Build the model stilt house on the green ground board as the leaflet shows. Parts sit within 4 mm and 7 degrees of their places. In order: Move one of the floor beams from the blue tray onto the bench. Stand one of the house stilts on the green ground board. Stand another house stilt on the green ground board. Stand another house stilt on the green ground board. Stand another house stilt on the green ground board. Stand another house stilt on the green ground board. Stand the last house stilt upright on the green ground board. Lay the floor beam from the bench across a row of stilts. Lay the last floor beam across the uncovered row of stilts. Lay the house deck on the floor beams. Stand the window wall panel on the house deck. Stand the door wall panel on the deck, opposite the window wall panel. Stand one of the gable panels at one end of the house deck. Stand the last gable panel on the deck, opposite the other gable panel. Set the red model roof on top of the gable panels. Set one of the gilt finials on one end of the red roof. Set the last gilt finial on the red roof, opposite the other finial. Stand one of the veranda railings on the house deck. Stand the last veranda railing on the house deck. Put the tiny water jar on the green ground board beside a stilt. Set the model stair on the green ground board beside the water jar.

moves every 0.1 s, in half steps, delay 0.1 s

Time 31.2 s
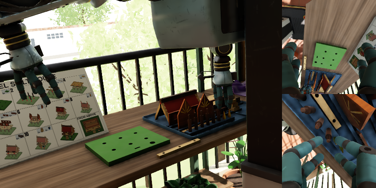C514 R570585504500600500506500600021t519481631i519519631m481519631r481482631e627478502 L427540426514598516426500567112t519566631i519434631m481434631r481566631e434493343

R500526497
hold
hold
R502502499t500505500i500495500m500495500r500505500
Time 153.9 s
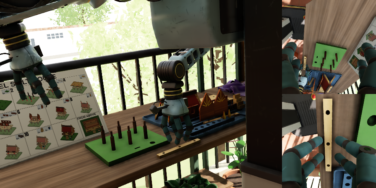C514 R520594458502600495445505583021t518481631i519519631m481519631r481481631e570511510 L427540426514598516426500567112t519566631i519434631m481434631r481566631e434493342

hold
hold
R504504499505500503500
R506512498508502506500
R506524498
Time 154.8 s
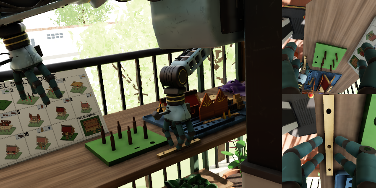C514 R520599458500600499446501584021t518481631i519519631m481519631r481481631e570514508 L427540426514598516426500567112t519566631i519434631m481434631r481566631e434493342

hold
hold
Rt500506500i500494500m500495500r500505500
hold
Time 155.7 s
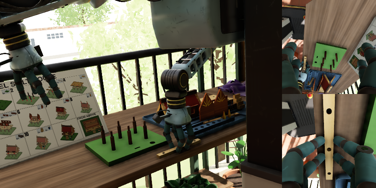C514 R520601458499600500446500584013t518486631i519515631m481515631r481485631e570515508 L427541426514598516426500567112t519566631i519434631m481434631r481566631e434493342

Rm500478489r500522489
hold
hold
R502486499
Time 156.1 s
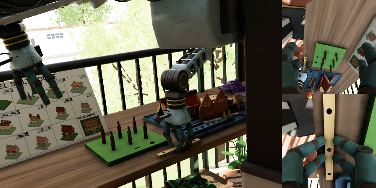C514 R520601458500600500446500584010t518487630i519514631m481513630r481487630e570515508 L427541426514598516426500567112t519566631i519434631m481434631r481566631e434493342

R500468500
R488438507e494470518
R473410515e488456523
R446390529
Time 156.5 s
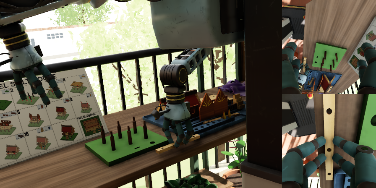C514 R519596459499600500446500584010t518487630i519514631m481513630r481487630e570513509 L427541426514598516426500567112t519566631i519434631m481434631r481566631e434493342

R421386543
R391404557
R370428569
R357458575e423472486
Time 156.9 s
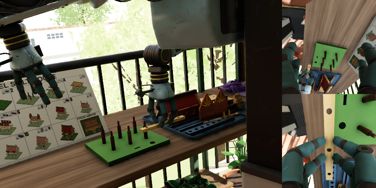C514 R507580466500600500446500584010t518487630i519514631m481513630r481487630e565505512 L427540426514598516426500567112t519566631i519434631m481434631r481566631e434493342

R351476577e414480475
R355488576e412486466
R366496570e416492458
R388502559
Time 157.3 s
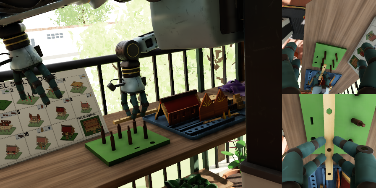C514 R484576478501600499446501584010t518487630i519514631m481513630r481487630e553502509 L427541426514598516426500567112t519566631i519434631m481434631r481566631e434493342

R412508547
R445514530
R469518518
hold
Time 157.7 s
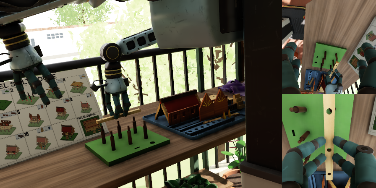C514 R470577485501600499446501584010t518487630i519514631m481513630r481487630e542502503 L427541426514598516426500567112t519566631i519434631m481434631r481566631e434493342

hold
R501504502
hold
R503500500
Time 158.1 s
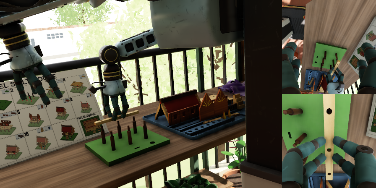C514 R469579486500600500446500584010t518487630i519514631m481513630r481487630e541503501 L427541426514598516426500567112t519566631i519434631m481434631r481566631e434493342

hold
hold
hold
hold
R504498502
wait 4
R504500499500498500500
hold
R504504499
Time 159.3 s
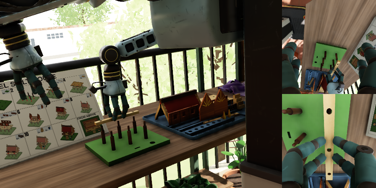C514 R469579486500600500445500584010t518487630i519514631m481513630r481487630e541503502 L427541426514598516426500567112t519566631i519434631m481434631r481566631e434493342

R504508499
R504512499
R504514499t500514494r500521490
R504514499
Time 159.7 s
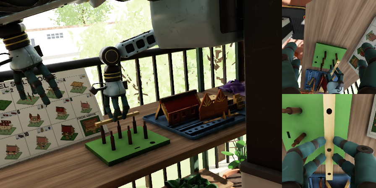C514 R469580486500600500445500583010t518487630i519514631m481513630r481487630e541503501 L427541426514598516426500567112t519566631i519434631m481434631r481566631e434493342

R503514500
R503514500
R502512499
R502512499
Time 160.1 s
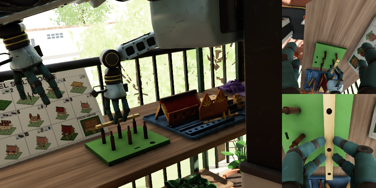C514 R469582486500600500445500583010t518487630i519514631m481513630r481487630e541504501 L427541426514598516426500567112t519566631i519434631m481434631r481566631e434493342

R502512499
R503514500
R503512500
R504510499
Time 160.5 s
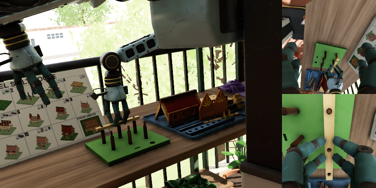C514 R469584486500600500445500583010t518487630i519514631m481513630r481487630e541505500 L427541426514598516426500567112t519566631i519434631m481434631r481566631e434493342

R504504499
hold
hold
Rt500510496i500481491m500483492r500516493
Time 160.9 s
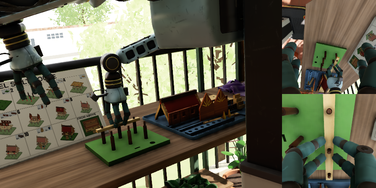C514 R469585486500600500445500583010t518487630i519514631m481513630r481487630e541506499 L427540426514598516426500567112t519566631i519434631m481434631r481566631e434493342

Rt500503499i500493498m500494498r500506498
Rt500499500i500501500m500501500r500499500
Rt500497500i500503500m500503500r500497500
Ri500503500m500503500
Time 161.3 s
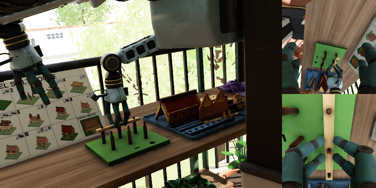C514 R469585486500600500445500583013t518486631i519515631m481515630r481485631e541506499 L427541426514598516426500567112t519566631i519434631m481434631r481566631e434493342

hold
R503498500t500499500
R503486500t500498500i500501500r500499500
R504470502i500501500m500501500r500498500
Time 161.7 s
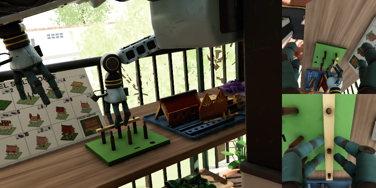C514 R469586486500600500445500583017t518484631i519517631m481517630r481484630e541506499 L427541426514598516426500567112t519566631i519434631m481434631r481566631e434493342

R515440506498500501500i500501500
R530414511i500499500e532458544
R556400524498500504500t500504499i500493498m500494499r500506499
R583404535497500505500t500502501i500498500m500498501r500502501
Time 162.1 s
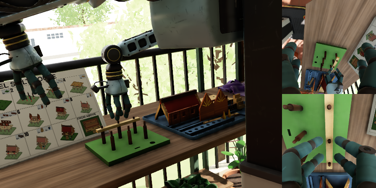C514 R471577487499600499445500583019t518482631i519517631m481518630r481482630e543503503 L427541426514598516426500567112t519566631i519434631m481434631r481566631e434493342

R615428547497500505500t500505499i500492497m500493498r500508498
R638452557494500505500t500499501i500501501m500501501r500499501
R652476561494500505500i500502501e663474549
R658488564492500506500t500498501e670474532
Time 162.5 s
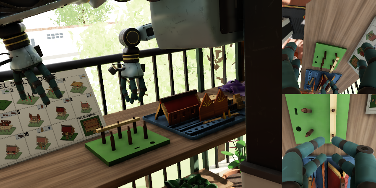C514 R488566494495600498445499583011t518485631i519513630m481514630r481487630e560497514 L427540426514598516426500567112t519566631i519434631m481434631r481566631e434493342

R660496564492500506500e676472515
R663498564492500506500e676470496
R663500564495500507500e675464479
R663500564495502507500
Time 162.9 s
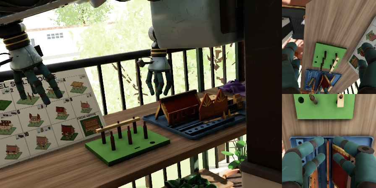C514 R512565504491599494445500583016t518484631i519515631m481515631r481485631e588492518 L427540426514598516426500567112t519566631i519434631m481434631r481566631e434493342

R663500564495502507500
R662500566492500506500
R662502566494500508500
R660500567495500507500
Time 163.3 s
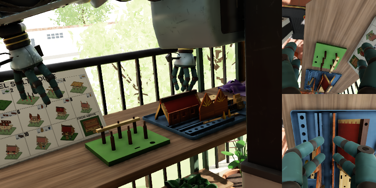C514 R537565514486599491445500584016t518484631i519516631m481516631r481484631e614486511 L427540426514598516426500567112t519566631i519434631m481434631r481566631e434493342

R662500566495502507500
R659500565495502507500
R655504564495500507500
R645512559495500507500e546480449
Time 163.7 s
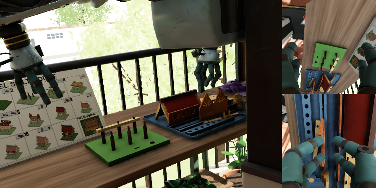C514 R562565525482598488446500584016t518484631i519516631m481516631r481484631e630478498 L427540426514598516426500567112t519566631i519434631m481434631r481566631e434493342

R626530551497500505500e524488467
R601550540498500504500e509502489
R569570526
R543578517
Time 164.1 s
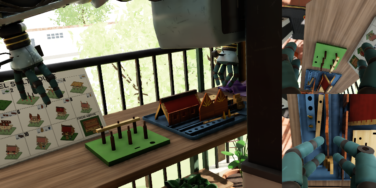C514 R581570533478597486446500584016t518484631i519516631m481516631r481484631e636476492 L427540426514598516426500567112t519566631i519434631m481434631r481566631e434493343

R521570506500500500500
R511552501
R504530499
R503514497
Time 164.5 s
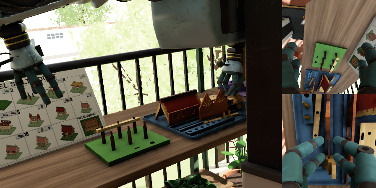C514 R585581534478596485446501584016t518484631i519516631m481516631r481484631e633478495 L427540426514598516426500567112t519566631i519434631m481434631r481566631e434493343

hold
hold
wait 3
R497500497
hold
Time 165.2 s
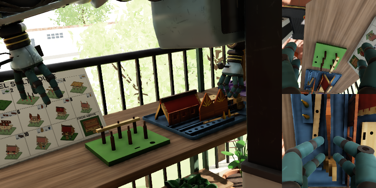C514 R585582534478596486446500584016t518484631i519516631m481516631r481484631e632479496 L427540426514598516426500567112t519566631i519434631m481434631r481566631e434493343

hold
hold
hold
R499510498
R499522498
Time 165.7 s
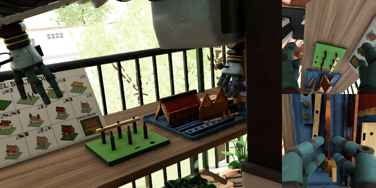C514 R584582534478597486446500584016t518484631i519516631m481516631r481484631e632479496 L427540426514598516426500567112t519566631i519434631m481434631r481566631e434493343

R499536498
R500544500
R502544499
R502540499
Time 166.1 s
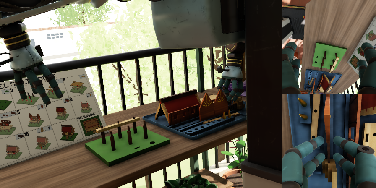C514 R584587534478596485446500584016t518484631i519516631m481516631r481484631e630481498 L427540426514598516426500567112t519566631i519434631m481434631r481566631e434493343

R500530497
R500520497
R500512497
hold
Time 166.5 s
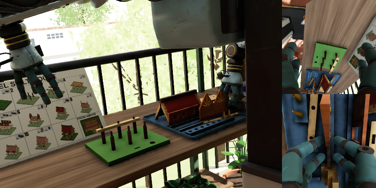C514 R584592534478596485446500584016t518484631i519516631m481516631r481484631e628483501 L427540426514598516426500567112t519566631i519434631m481434631r481566631e434493343

hold
Rt500505500i500495500m500495500r500505500
R502498499
Rt500506500i500495500m500495500r500505500
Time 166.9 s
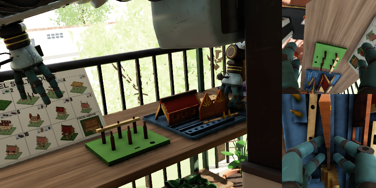C514 R584593534478596486446500584014t518485631i519515631m481515631r481485631e627483501 L427540426514598516426500567112t519566631i519434631m481434631r481566631e434493343

Rt500506500i500495500m500495500r500505500
Rt500506500i500495500m500495500r500505500
Rt500501500i500499500m500495500r500506500
Rt500503498i500495498m500495498r500505498
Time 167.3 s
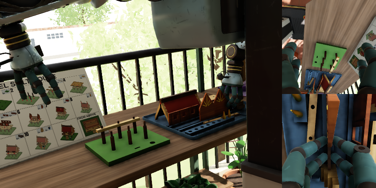C514 R584593534478597486446500584003t518491632i519510632m481510632r481490632e627483501 L427540426514598516426500567112t519566631i519434631m481434631r481566631e434493343

Rt500506496i500490495m500491495r500509495
Rt500506497
Rm500492496r500508496
Ri500492496
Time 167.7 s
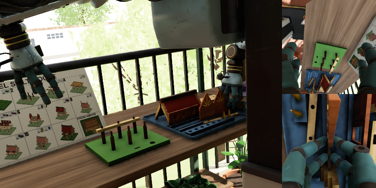C514 R584593534478597486446500584002t518492631i519509631m481509631r481491631e627483501 L427540426514598516426500567112t519566631i519434631m481434631r481566631e434493343

hold
hold
R496498495
R491498492
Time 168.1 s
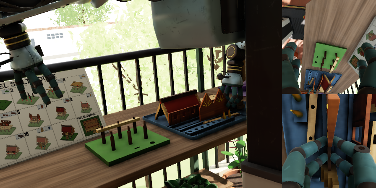C514 R584593534478597486446500584002t518492631i519510631m481509631r481491631e627483501 L427540426514598516426500567112t519566631i519434631m481434631r481566631e434493343

R480498485
R471498477
R461500472
R452500467
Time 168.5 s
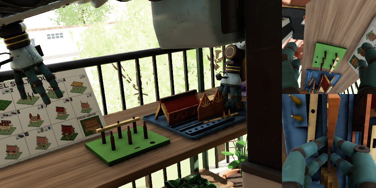C514 R582593532478597486446500584002t518492631i519510631m481509631r481491631e627483501 L427540426514598516426500567112t519566631i519434631m481434631r481566631e434493343

R448498465
R445498462
R445498462
R448498463
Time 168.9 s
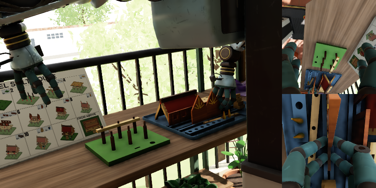C514 R574593528478597486446500584002t518492631i519510631m481509631r481491631e626484502 L427540426514598516426500567112t519566631i519434631m481434631r481566631e434493343

R451498466
R456498469
R465500474
R477500482
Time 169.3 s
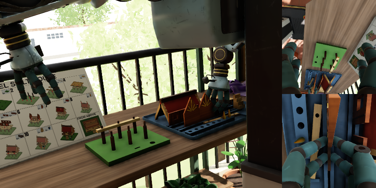C514 R566593522478597486446500584002t518492631i519510631m481509631r481491631e624485503 L427540426514598516426500567112t519566631i519434631m481434631r481566631e434493343

R485500489
Rt500503499i500494498m500494498r500506498
R497498497t500501499i500498499m500498499r500502499
Rt500499500i500501500m500501500r500499500
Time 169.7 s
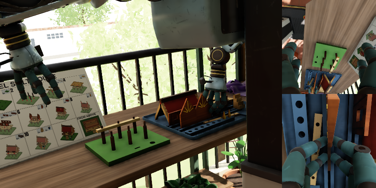C514 R563593520478597486446500584002t518492631i519510631m481509631r481491631e623486504 L427540426514598516426500567112t519566631i519434631m481434631r481566631e434493343

Rt500497500i500503500m500503500r500497500
Rt500495500i500505500m500505500r500495500
Rt500494500i500506500m500506500r500494500
Ri500504500m500504500
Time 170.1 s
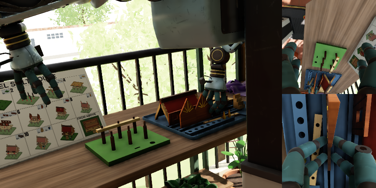C514 R563593520478597486446500584008t518489631i519512631m481512631r481488631e623486504 L427540426514598516426500567112t519566631i519434631m481434631r481566631e434493343

hold
Rr500499500
hold
hold
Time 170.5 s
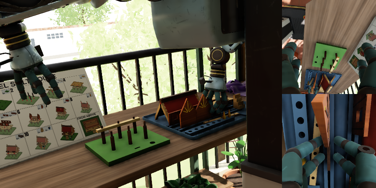C514 R563593520478597486446500584016t518484631i519516631m481516631r481484631e623486504 L427540426514598516426500567112t519566631i519434631m481434631r481566631e434493343

hold
hold
hold
hold
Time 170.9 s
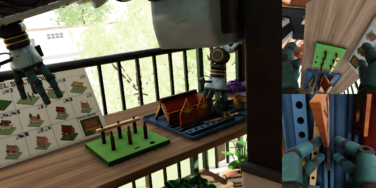C514 R563593520478597486446500584016t518484631i519516631m481516631r481484631e623486504 L427540426514598516426500567112t519566631i519434631m481434631r481566631e434493343

hold
R502486499
R502470499
R507444499502500499500
R514424498505502496500t500498500i500502500m500503500r500498500
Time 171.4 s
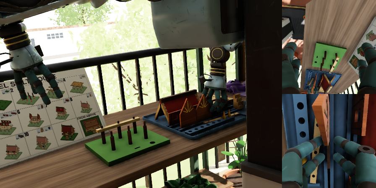C514 R563591520478597486446500584016t518484631i519516631m481516631r481484631e624485504 L427540426514598516426500567112t519566631i519434631m481434631r481566631e434493343

R537426500507506489500
R558444504512510483500t500498500
R583484506514514476500m500501500
R597520507515518472500
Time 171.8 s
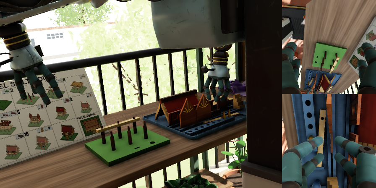C514 R569580521483598491449500586020t518482631i519518631m481518631r481482631e630480498 L427540426514598516426500567112t519566631i519434631m481434631r481566631e434493343

R592554507515516472500
R576570507512514477500
R549566503507508484500
R528550500505504491500
